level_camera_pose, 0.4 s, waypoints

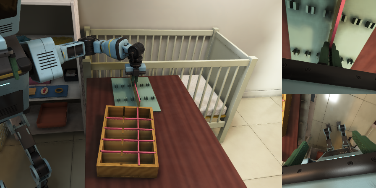R -393 367 535, 0 100 0, -75 0 -66, 110. L 13 703 1083, 1 100 -1, 98 0 18, 4. Base. Camera 772, 4 58 81, 100 -7 0
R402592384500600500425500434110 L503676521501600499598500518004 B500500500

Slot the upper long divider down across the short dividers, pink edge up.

L503657519501600499600499510000
